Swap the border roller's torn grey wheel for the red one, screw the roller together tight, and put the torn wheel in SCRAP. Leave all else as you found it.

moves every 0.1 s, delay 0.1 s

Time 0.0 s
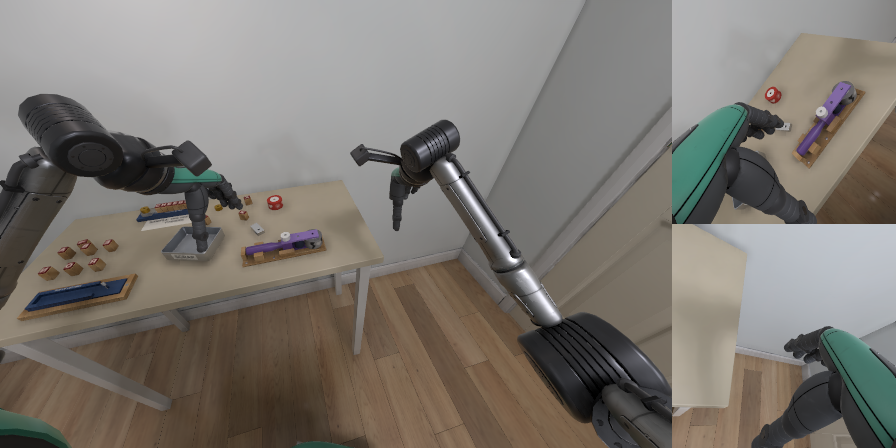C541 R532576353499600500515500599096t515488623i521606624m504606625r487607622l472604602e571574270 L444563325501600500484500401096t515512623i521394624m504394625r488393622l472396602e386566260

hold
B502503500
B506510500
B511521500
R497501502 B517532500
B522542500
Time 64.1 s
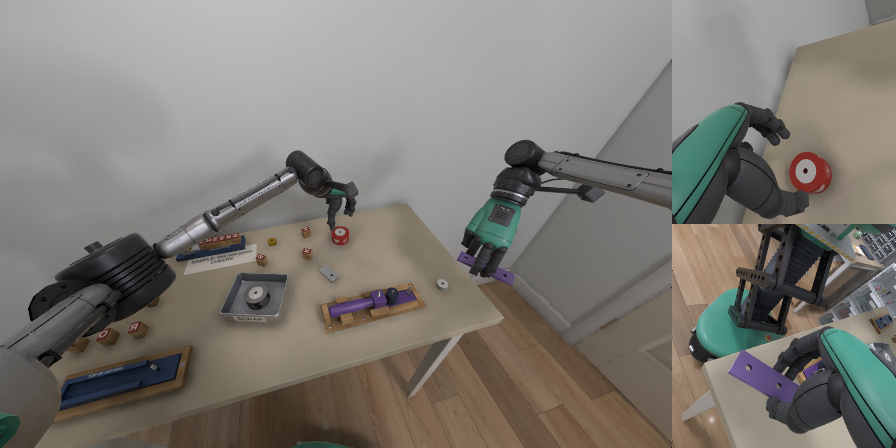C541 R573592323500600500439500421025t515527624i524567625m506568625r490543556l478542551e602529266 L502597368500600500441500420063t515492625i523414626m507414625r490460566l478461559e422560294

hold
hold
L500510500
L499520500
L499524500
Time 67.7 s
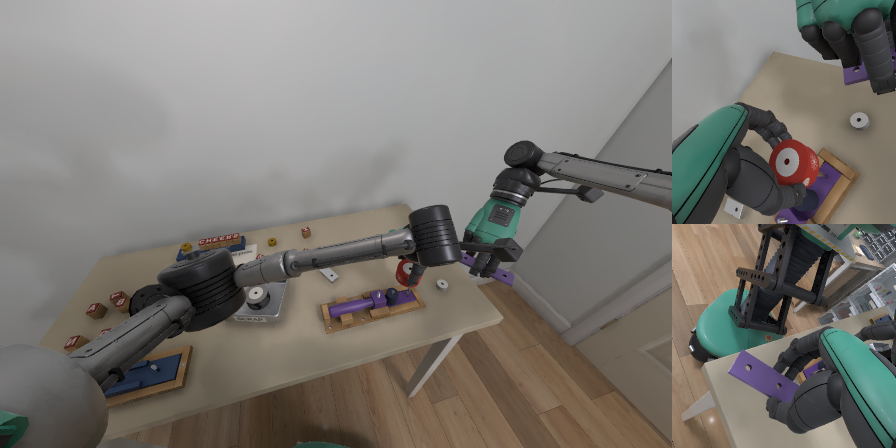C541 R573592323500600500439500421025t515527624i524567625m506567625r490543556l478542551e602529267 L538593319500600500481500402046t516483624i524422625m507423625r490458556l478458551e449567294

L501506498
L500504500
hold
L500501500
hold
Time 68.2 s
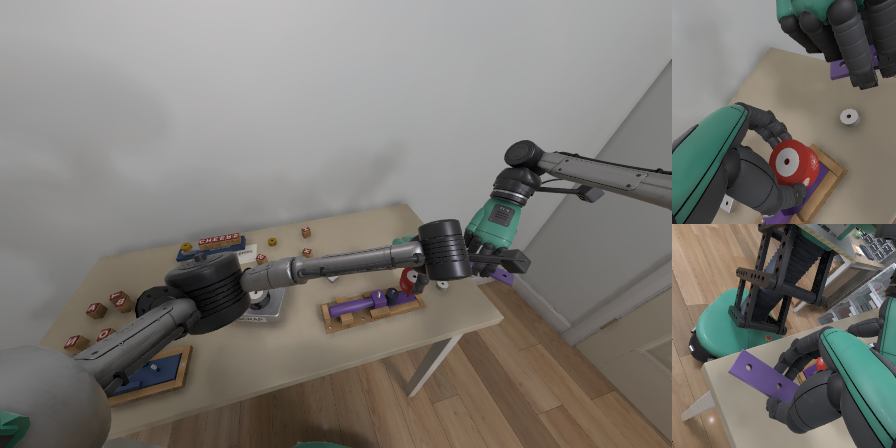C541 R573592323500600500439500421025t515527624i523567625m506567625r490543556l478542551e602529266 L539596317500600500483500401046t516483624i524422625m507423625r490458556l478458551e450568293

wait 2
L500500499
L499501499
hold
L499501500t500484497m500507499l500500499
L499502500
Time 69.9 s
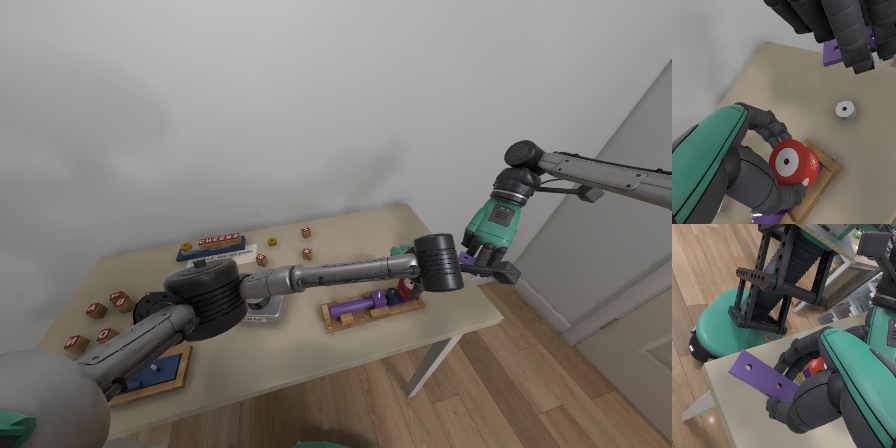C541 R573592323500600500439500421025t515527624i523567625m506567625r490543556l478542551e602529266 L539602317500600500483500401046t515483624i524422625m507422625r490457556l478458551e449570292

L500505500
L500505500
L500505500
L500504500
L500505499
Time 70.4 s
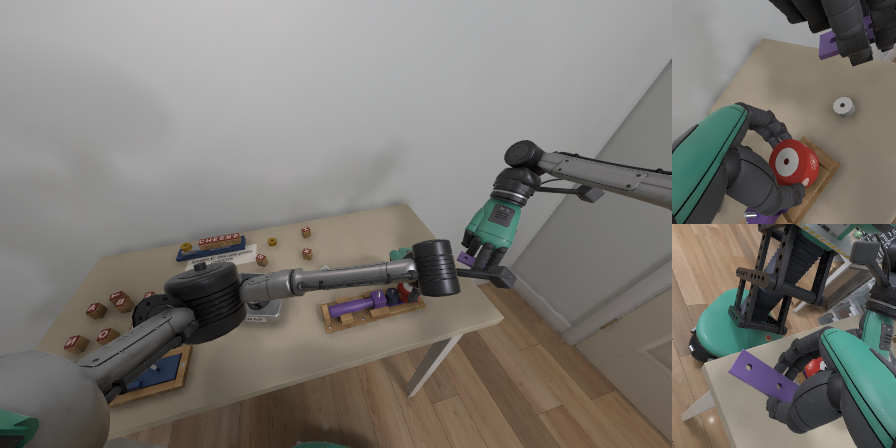C541 R573592323500600500439500421025t515527624i523567625m506567625r490543556l478542551e602529266 L539605317500600500483500401046t515483624i524422625m507422625r490457556l478458551e449571291

L500505499
L500505500
L500504500
L499503500t502484498m499508499r500499500
Rt500514496i500492498 L499502500
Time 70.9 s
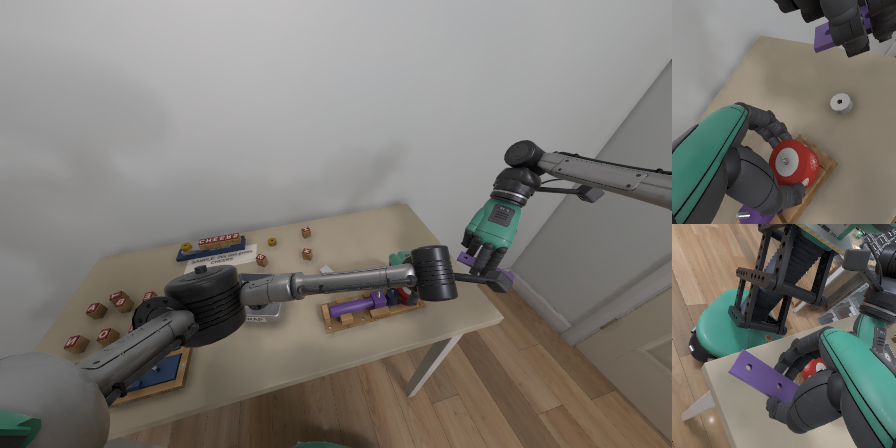C541 R573592323500600500439500421025t515527624i523567625m506567625r490543556l478542551e602529266 L539607317500600500483500401046t515483624i524422625m507422625r490457556l478458551e449572291

L500502500
L500502499
L500500500
hold
L500500500
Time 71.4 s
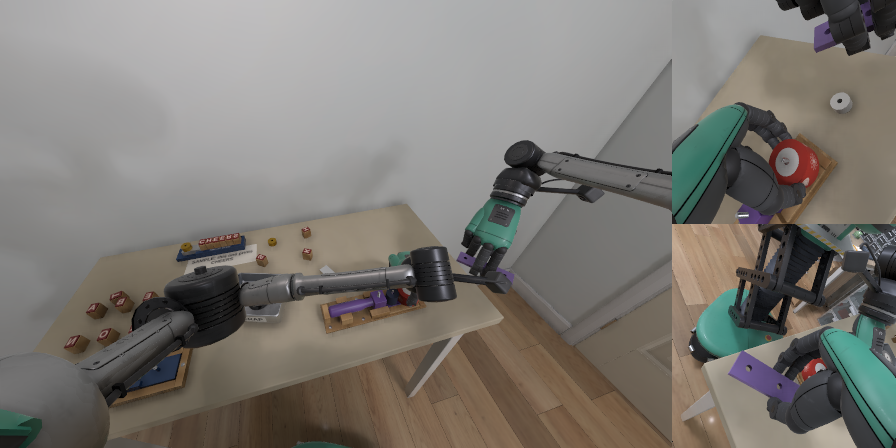C541 R573592323500600500439500421025t514527624i524567625m506568625r490543556l478542551e602529266 L539608317500600500483500401046t516483625i524422625m506423626r490457556l478458551e449572291

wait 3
Lt501485497
L500499499t500493499i499504499m500504499
Lt500501500i500499500m500500501
Lm500499500
Rt502514496 L500497500t500501500i500498500m500498500
L500486500t500502500i500498500m500498499
L500474500t500503500i500497500m500497500
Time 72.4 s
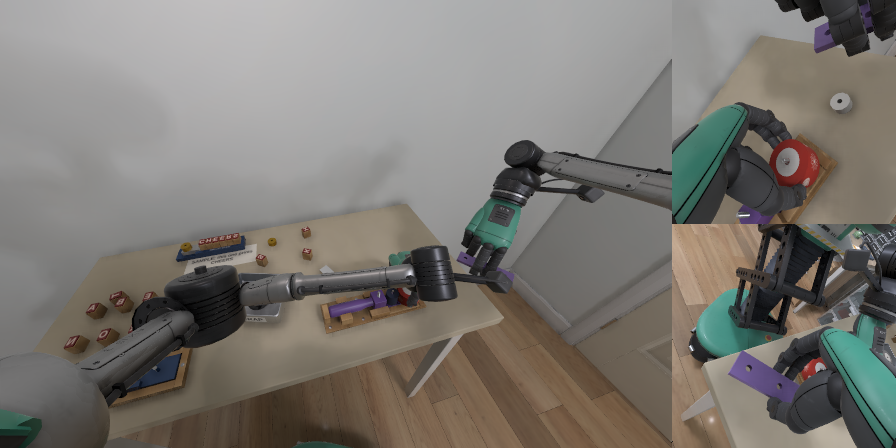C541 R573592323500600500439500421025t515527624i524567625m506568625r490543556l478542551e602529266 L539606317500600500483500401051t515486625i524419625m506420626r490457556l478458551e449572291

L497465501t500507500i500494500m500493500r500500503l500501501
L492463504i500496500m500494500r500502506l501502505
L477469513r500504505l501501504
R498500499500499500500 L462477521r500502505l501501506e467490506
R488499498500494500500 L448485528r500500503e454491503
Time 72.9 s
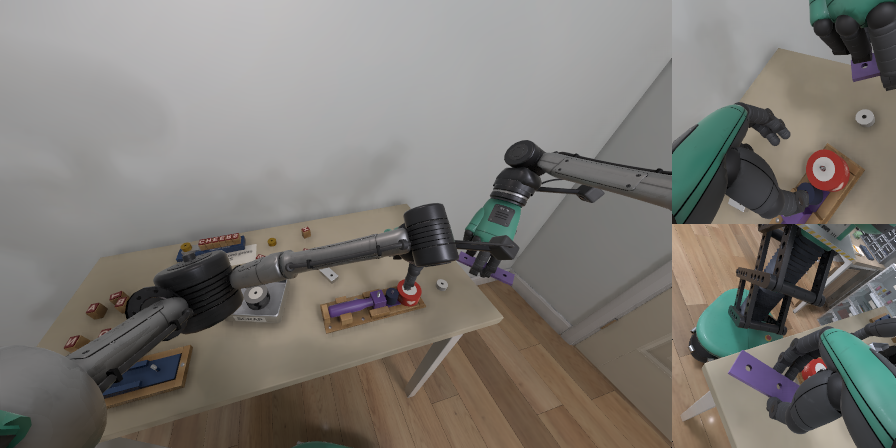C541 R573592323500600500439500421025t515527624i524567625m506568625r490543556l478542551e602529267 L532591320500600500483500401063t515492625i524415625m506414626r490460562l479460555e447568294

R476499496500487500500 L442490531r500499503l500501504e448493498
R462499493500479500500 L439493532499499500500m500501500r500500502l500500502e447494493
R454499491500473500500 L439493532e450492490
R450499490500471500500 L440492532r500501501e452490487
R449500490500471500500 L440493532e455489485
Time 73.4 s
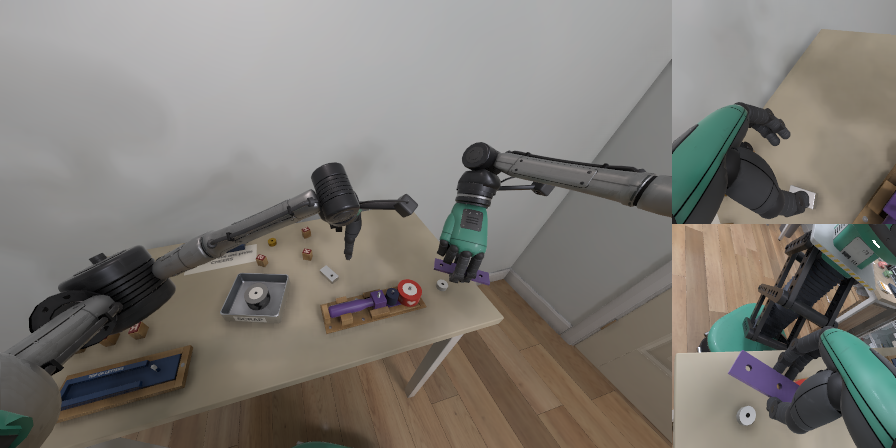C541 R557592320500600500468500405025t515527624i524567625m506568625r490543556l478542551e597528271 L503586337500600499484499401063t515492625i524415625m506414626r490460565l479461559e421564292

R448500490500471500500 L440492532
R449500490499471500500 L440493532
R455499491499474500500e467498515 L440492533501499500500
R463500493500479500500e471497512 L441492532
R475503495500486500500 L446493529
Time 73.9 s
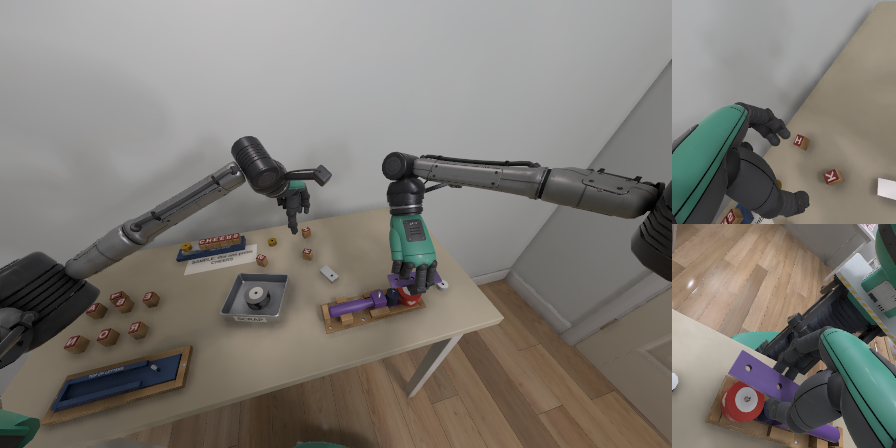C541 R531592315501600500520500402025t515527624i524567625m506568625r490543556l478542551e578527281 L469582356500600500484500401063t515492625i524415625m506414626r490460566l479461559e398556282

R486506496500492501500 L454494524
R495506499 L467496518
R499505500 L479497511
R500503500500500500500 L488498506
L493498504
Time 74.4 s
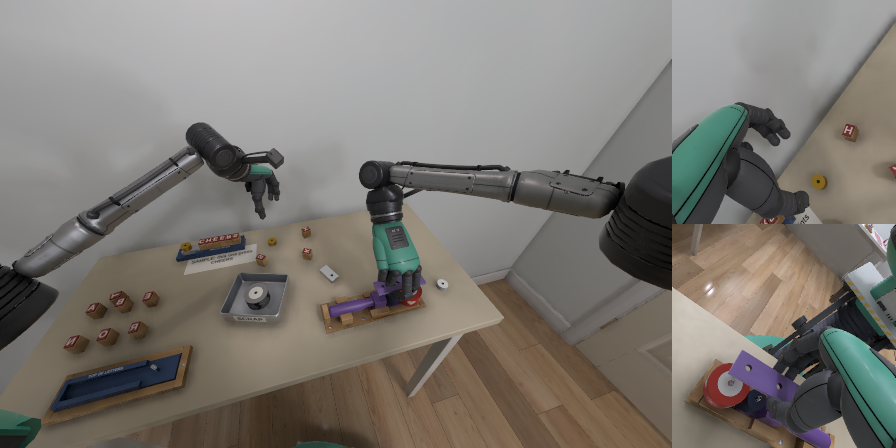C541 R527595314500600500527500404025t515527624i524567625m506568625r490543556l478541551e574529282 L453580364500600500484500401063t515492625i524415625m506414626r490460566l479461559e393554278

L497499502
L499500500
hold
hold
R500500500t503514496i498492498
R500502501
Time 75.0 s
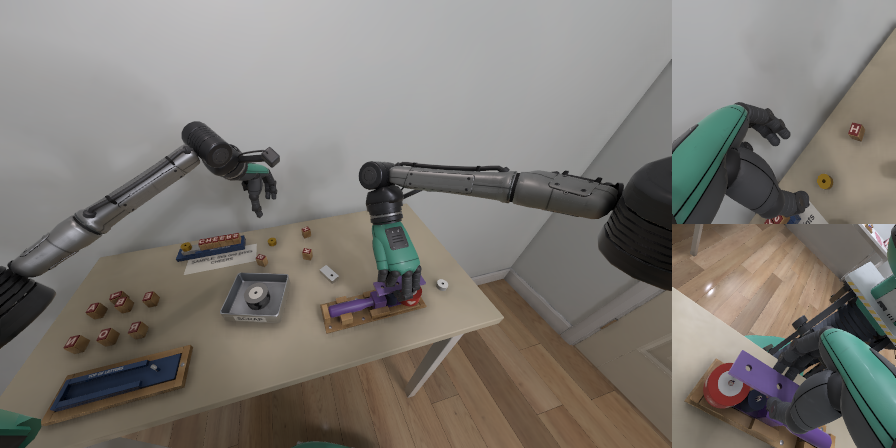C541 R527595314500600500527500404025t515527624i524567625m506568625r490543556l478541551e575529282 L452580365500600500484500401063t515492625i524415625m506414626r490460566l479461559e393553278

R500504501
R500504502
R500504502
R499504502t500514496
R499505502
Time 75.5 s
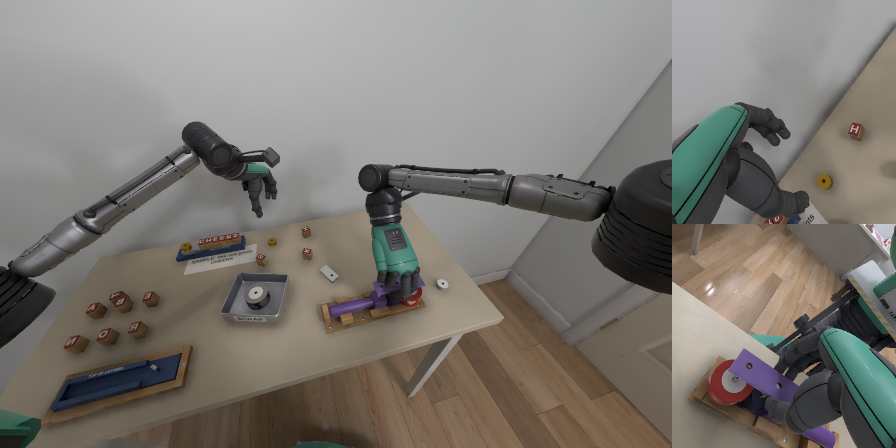C541 R527597315500600499527500404025t517527624i523568625m506567625r490543556l478542551e574530283 L452580365500600500484500401063t515492625i524415625m506414626r490460566l479461559e393553278

R500505502
R500505502
R500505501
R500505500
R500505500
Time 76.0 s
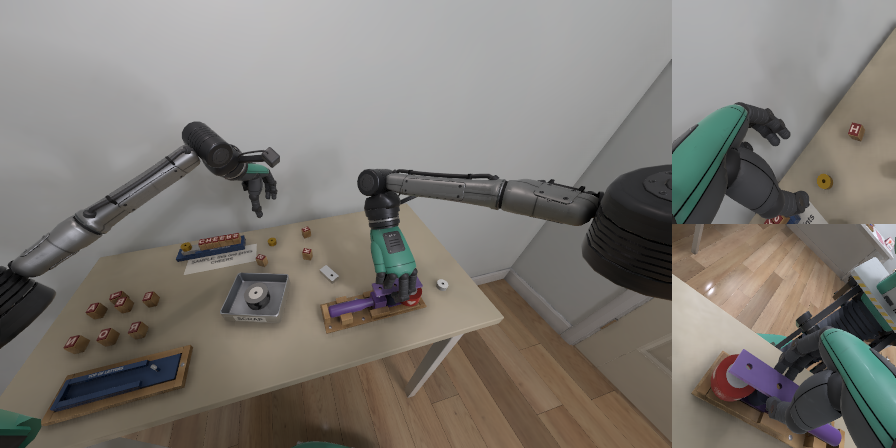C541 R526599316500600499527499404025t516527624i523568625m506567625r490543556l478542551e572532283 L452580365500600500484500401063t515492625i524415625m506414626r490460566l479461559e393553278

R500505500
R500506499
R500506499
R500505499
R500505500
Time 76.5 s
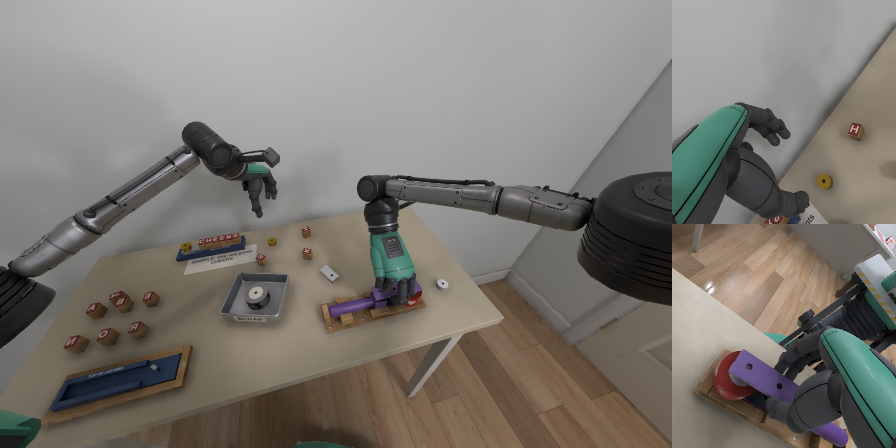C541 R526603316500600499527500404025t516527624i523568625m506567625r490543556l478542551e572534283 L452580365500600500484500401063t515492625i524415625m506414626r490460566l479461559e393553278

R500505500
R500505500t500513496i500492498e497499501
R500504500
R500503500
hold
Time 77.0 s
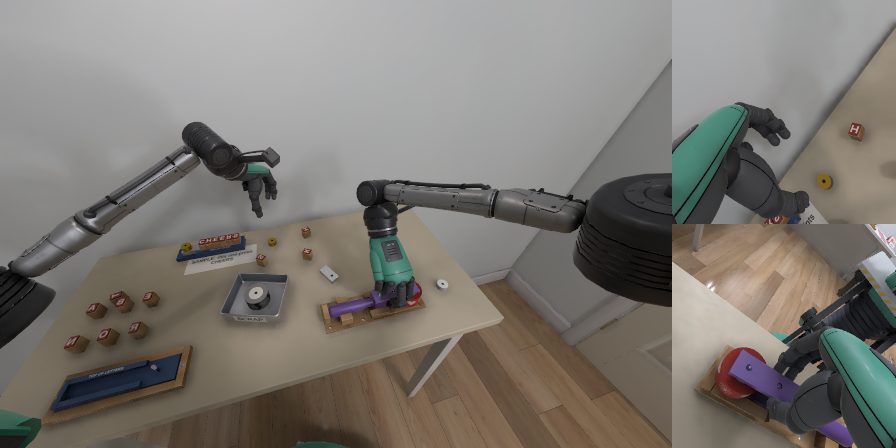C541 R526605316500600499527500404025t515527624i524567625m506567625r490543556l478541551e571534283 L452580365500600500484500401063t515492625i524415625m506414626r490460566l479461559e393553278

R500502500
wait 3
Rt500507498i499496499m500497499
R500500500t500500501i500499500m500499500
Rt500499500i500501500m500501500
R500498500t500499500i500502500m500502500
R500489500t500499499i500503500m500503500
R502479500t500501500i500499500m500499500
R512477503500502500500t500499500i500501500m500501500
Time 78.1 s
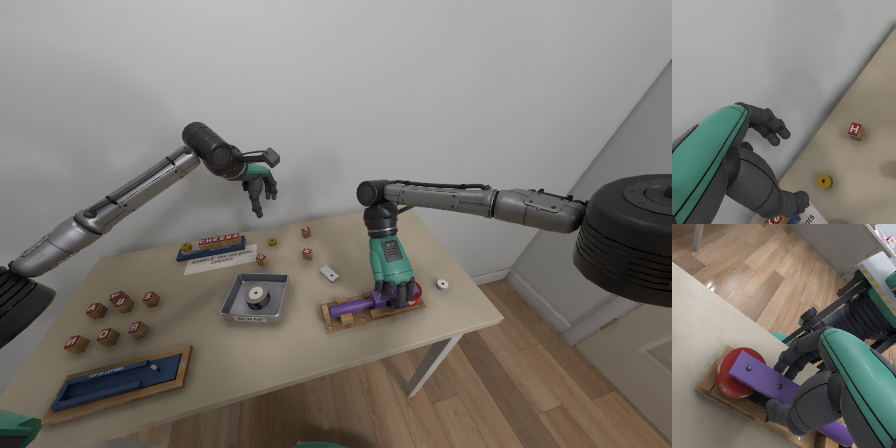C541 R526604316500600499527499404030t515525624i524569625m506570625r490543556l478541551e571534283 L452581365500600500484500401063t515492625i524415625m506414626r490460566l479461559e393553278

R525482507500504500500t500498500i500502500m500502500r500500503l501498503
R539490512500506500500t500497500r500499504l500498505e520493493
R548496516500508500500r500498507l500499504e520496493
R552500517500509499500i500501500r500499504l500500502e519499492
R550502516500508499500r500500503l501500502e515502493
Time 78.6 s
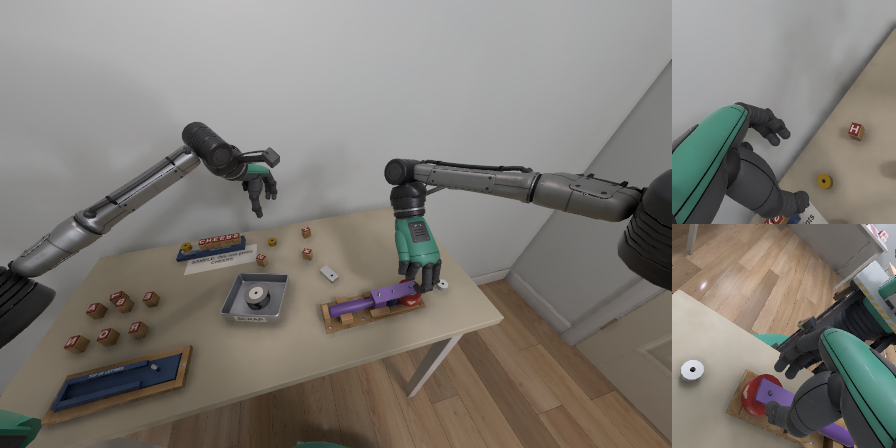C541 R541596321500600500519500402034t514522624i524571625m506572625r490542561l478540555e580530281 L452580365500600500484500401063t515492625i524415625m506414626r490460566l479461559e393553278

R541510513500506499500r500500502e508506496
R531519509500505500500r500500502l500500502e504510498
R517521505l500500502
R506516502r500499501
R500511500501500499500r500499501
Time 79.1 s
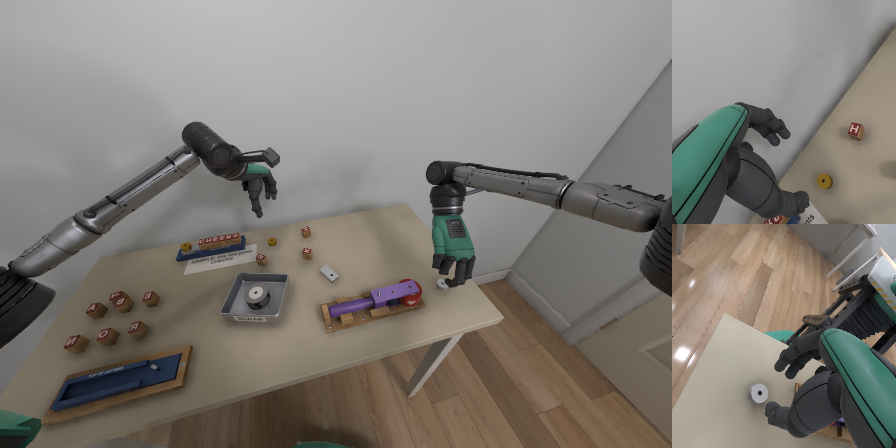C541 R560602327499600499509499400035t515522624i524572625m506572625r490541564l478540558e584533279 L452580365500600500484500401063t515492625i524415625m506414626r490460566l479461559e393553278

R499507500r500499501l501500501
hold
hold
hold
R500508499t501501500
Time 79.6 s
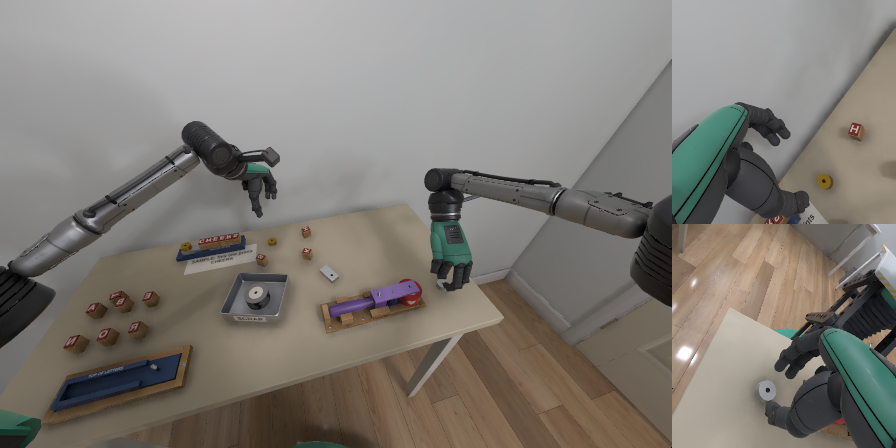C541 R560606327500600500509500400035t515522624i524572625m506572625r490540566l479539559e583535279 L452580365500600500484500401063t515492625i524415625m506414626r490460566l479461559e393553278

R501515499t501505500i500498500m500498500r500500499l500500499
R501517499t500500501i500500501m501500500r500500501l500499500
R500512500t500504500i500498500m500498500r500500499l500500499
R500508500t500502500i500496500m500496500r500500501l500500501
R500505500t500504500i500494500m500491501
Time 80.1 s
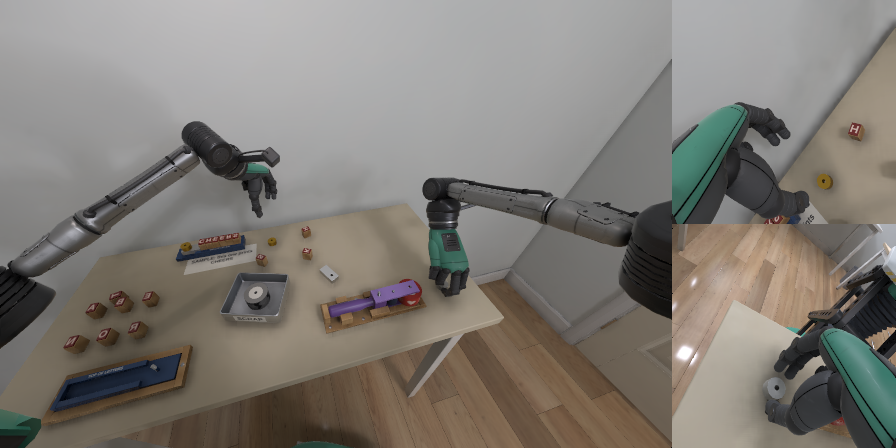C541 R560612327500600500509500400030t515525624i524571625m506570625r490540565l479539559e582539279 L452580365500600500484500401063t515492625i524415625m506414626r490460566l479461559e393553278

Rt500503500i500495500m500496500
Rt500503500i500495500m500495500
Rt500503500i500495500
Ri500499499m500498499r500500499
Rt500507498i499497499m500497499r500500497l500500498
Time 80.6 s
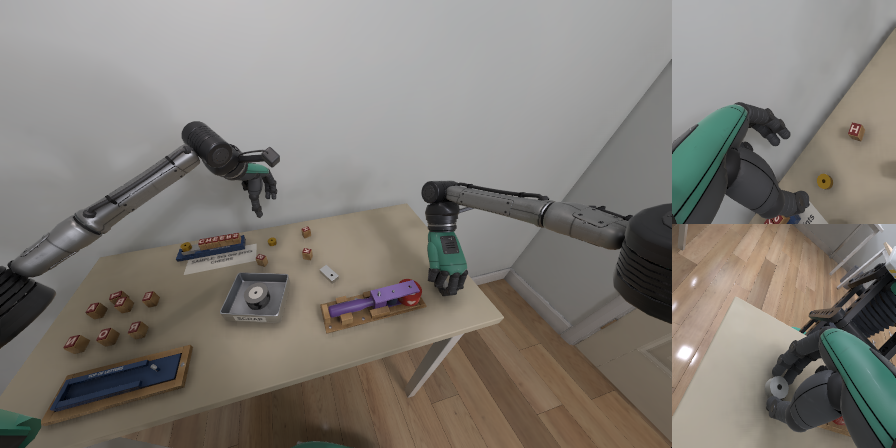C541 R560613327500600500509500400021t515528624i524564626m506563626r490540566l479539560e582539279 L452580365500600500484500401063t515492625i524415625m506414626r490460566l479461559e393553278

Rt501513496i499496498m500495498l501500497
R500498500i499495499r500500497
R500487500i499493498m500493497r500500497l501501497
R500474500r500500497e505484499
R499463499r500500497l500500498
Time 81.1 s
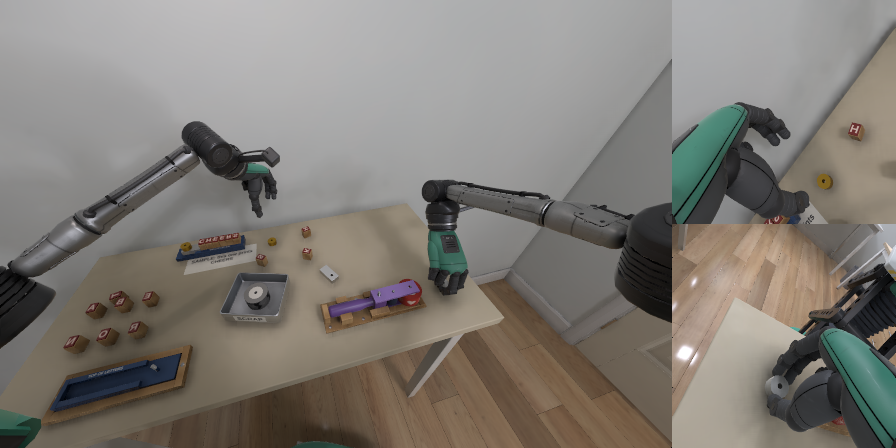C541 R560610327500600500509500400019t516530624i524564625m506563625r490540562l479540556e583536279 L452580365500600500484500401063t515492625i524415625m506414626r490460566l479461559e393553278

R497458499500499500500m500494498r500500497l500500498
R487459496500496500500
R475466492499492501500r500501497l500501498
R461480488499488500500e489487504
R451492485500485500500e481492509
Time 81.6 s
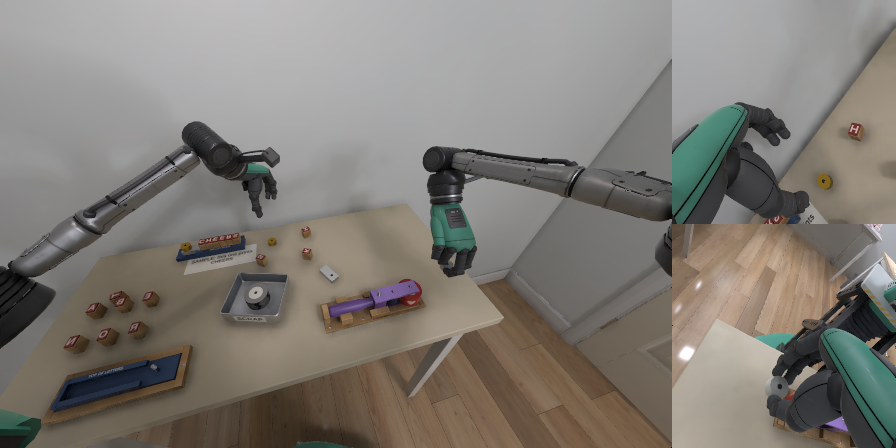C541 R555592325500600500514500401019t516529624i524564625m507563625r490540558l479540553e585528278 L452580365500600500484500401063t515492625i524415625m506414626r490460566l479461559e393553278

R446499483500483500500r500501499l500501498e477496509
R446499483499483500500e473497509
R450499484499484500500
R456500486500486500500r499501499
R468501489500490501500
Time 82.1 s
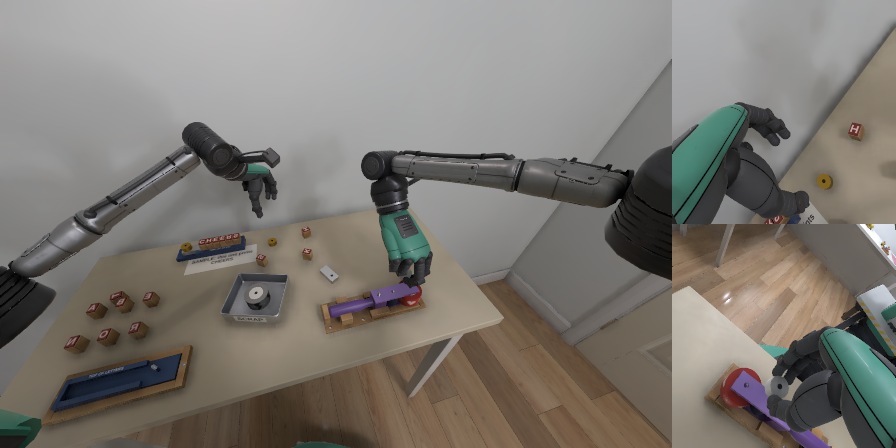C541 R529590317501600500542500409019t516529624i524564625m507563625r490542556l478542551e572526283 L452581365500600500484500401063t515492625i524415625m506414626r490460566l479461559e393554278

R479502493500494501500
R490503497500497501500
R497504499
R500503500
R500502500
